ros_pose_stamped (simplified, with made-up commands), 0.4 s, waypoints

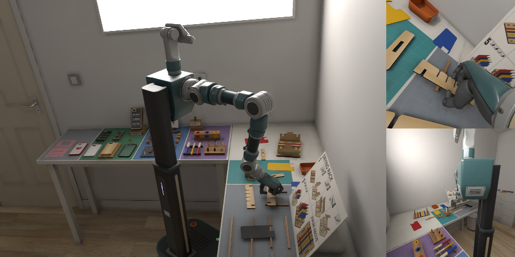R 120 -522 8, -2 0 -100, 58 -82 -1, 20, tips 17 22 107, 17 70 108, 7 45 63, -10 42 57, -22 42 51. Base. Camera -1025 -1275 1115, 60 66 -46, 70 -71 -11
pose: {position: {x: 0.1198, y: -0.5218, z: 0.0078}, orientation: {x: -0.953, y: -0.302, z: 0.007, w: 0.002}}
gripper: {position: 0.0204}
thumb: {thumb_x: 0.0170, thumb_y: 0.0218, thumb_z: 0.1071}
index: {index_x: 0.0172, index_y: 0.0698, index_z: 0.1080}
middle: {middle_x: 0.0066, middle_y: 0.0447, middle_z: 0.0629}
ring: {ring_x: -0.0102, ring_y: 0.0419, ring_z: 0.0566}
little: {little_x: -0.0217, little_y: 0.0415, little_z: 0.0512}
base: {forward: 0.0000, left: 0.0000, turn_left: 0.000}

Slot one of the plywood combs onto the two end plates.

pose: {position: {x: 0.1197, y: -0.5221, z: 0.0075}, orientation: {x: -0.953, y: -0.302, z: 0.007, w: 0.002}}
gripper: {position: 0.0055}
thumb: {thumb_x: 0.0175, thumb_y: 0.0344, thumb_z: 0.1032}
index: {index_x: 0.0190, index_y: 0.0570, index_z: 0.1031}
middle: {middle_x: 0.0066, middle_y: 0.0448, middle_z: 0.0629}
ring: {ring_x: -0.0105, ring_y: 0.0417, ring_z: 0.0568}
little: {little_x: -0.0211, little_y: 0.0407, little_z: 0.0517}
base: {forward: 0.0000, left: 0.0001, turn_left: 0.000}
